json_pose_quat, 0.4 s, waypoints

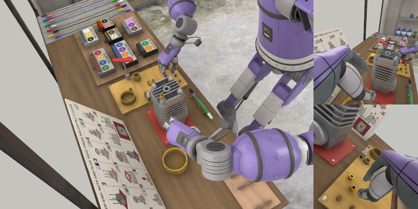R 366 -189 54, 4 1 -100, 99 15 4, 11, tips 15 28 124, 15 65 125, 7 43 74, -10 40 66. L 488 178 214, -40 -48 -78, -64 76 -13, 49, tips 15 -15 124, 24 -78 126, 6 -79 125, -10 -41 66. Base. Camera 678 537 891, -18 -57 -80, -89 43 -11
{"right": {"position": [0.366, -0.189, 0.054], "rotation": [0.014, 0.654, 0.757, 0.016], "gripper": 0.011, "thumb": [0.015, 0.028, 0.124], "index": [0.015, 0.065, 0.125], "middle": [0.007, 0.043, 0.074], "ring": [-0.010, 0.040, 0.066]}, "left": {"position": [0.488, 0.178, 0.214], "rotation": [0.280, 0.305, -0.894, 0.171], "gripper": 0.049, "thumb": [0.015, -0.015, 0.124], "index": [0.024, -0.078, 0.126], "middle": [0.006, -0.079, 0.125], "ring": [-0.010, -0.041, 0.066]}, "base": [0.000, 0.000, 0.000]}

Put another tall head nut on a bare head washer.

{"right": {"position": [0.365, -0.178, 0.014], "rotation": [0.015, 0.660, 0.751, 0.017], "gripper": 0.012, "middle": [0.006, 0.043, 0.074], "ring": [-0.010, 0.041, 0.065]}, "left": {"thumb": [0.015, -0.014, 0.124], "middle": [0.006, -0.079, 0.126], "ring": [-0.010, -0.041, 0.065]}}
